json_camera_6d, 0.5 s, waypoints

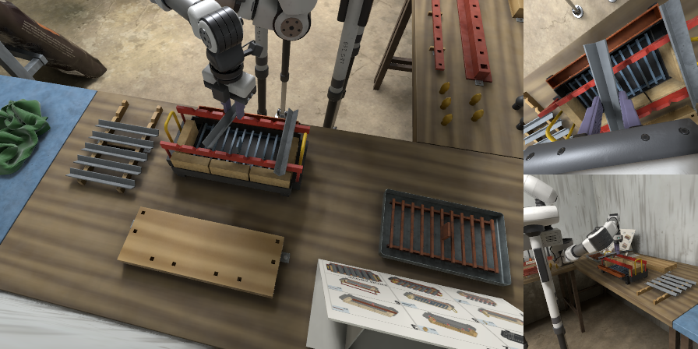R -69 -158 758, 2 47 88, 86 44 -26, 27. Base. Camera 770, -3 -48 -88
{"arm": {"position": [-0.069, -0.158, 0.758], "rotation": [0.514, -0.762, 0.393, 0.858, 0.444, -0.260], "gripper": 0.027}, "base": [0.000, 0.000, 0.000]}

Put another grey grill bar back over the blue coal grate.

{"arm": {"position": [0.020, -0.123, 0.760], "rotation": [0.234, -0.857, 0.460, 0.972, 0.194, -0.134], "gripper": 0.018}, "base": [0.000, 0.000, 0.000]}
